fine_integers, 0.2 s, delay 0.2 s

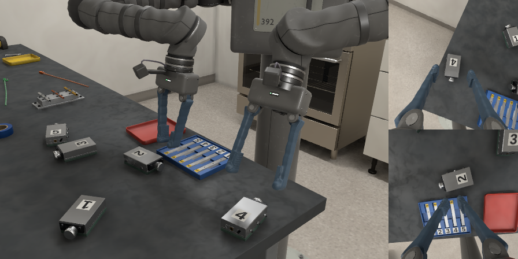R 464 -217 55, 17 -11 -98, -51 -86 1, 22. L 618 8 92, 45 -17 -88, -33 -94 2, 76. Camera 1195 77 437, -87 -28 -41, -30 95 -1
46371,-21738,5533,29566,-8033,3049,2200,61805,788,9241,29139,-4888,7351,7630

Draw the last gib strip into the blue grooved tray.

43012,-22055,11258,30675,-8404,5290,2200,57368,2621,12116,29231,-4860,6820,7630
